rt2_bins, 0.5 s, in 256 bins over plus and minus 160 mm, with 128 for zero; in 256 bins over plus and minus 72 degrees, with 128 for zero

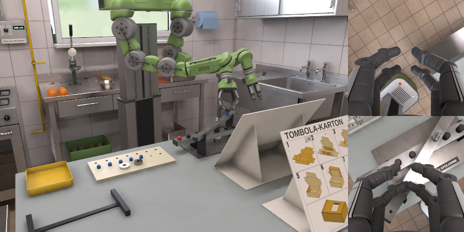R 555 88 149, 39 -32 -86, -64 -77 0, 17, tips 18 -16 147, 18 17 147, -18 7 145, -18 -7 145. L 500 409 139, 24 24 -94, 71 -70 1, 17, tips 18 16 146, 18 -17 147, -18 -16 147, -18 17 147. Base. Camera 1433 -992 554, -73 61 -31, 64 77 -1

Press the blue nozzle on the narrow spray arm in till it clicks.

0 127 128 119 128 128 128 221 128 128 128 128 128 128 128 121 125 128 133 125 128 128 128 128 128 128 221 128 128 128 128 128 128 128 128 128 128 128 128 128 128 128
